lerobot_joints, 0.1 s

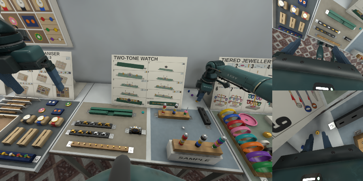R joints 77 53 -83 59 -95 83 126, 544 -453 38, 0 0 -100, -87 49 0, 29. L joints 114 57 -88 108 -71 106 -126, 403 259 289, 1 0 -100, 0 -100 0, 110. Torso joints 316. Base. Camera 114 -9 494, 76 -9 -64, -11 -99 0
{"right_j1.pos": 76.8, "right_j2.pos": 53.0, "right_j3.pos": -83.4, "right_j4.pos": 59.3, "right_j5.pos": -94.8, "right_j6.pos": 82.8, "right_j7.pos": 125.6, "right_grip.pos": 26, "left_j1.pos": 113.8, "left_j2.pos": 57.3, "left_j3.pos": -88.1, "left_j4.pos": 108.3, "left_j5.pos": -70.8, "left_j6.pos": 106.3, "left_j7.pos": -126.0, "left_grip.pos": 100, "t1.pos": 316.1, "forward.pos": 0.0, "left.pos": 0.0, "turn_left.pos": 0.0}

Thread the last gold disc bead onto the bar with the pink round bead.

{"right_j1.pos": 74.9, "right_j2.pos": 52.1, "right_j3.pos": -83.6, "right_j4.pos": 57.9, "right_j5.pos": -95.0, "right_j6.pos": 80.6, "right_j7.pos": 125.0, "right_grip.pos": 26, "left_j1.pos": 113.8, "left_j2.pos": 57.3, "left_j3.pos": -88.1, "left_j4.pos": 108.3, "left_j5.pos": -70.8, "left_j6.pos": 106.3, "left_j7.pos": -126.0, "left_grip.pos": 100, "t1.pos": 316.1, "forward.pos": -0.2, "left.pos": 0.1, "turn_left.pos": 0.0}
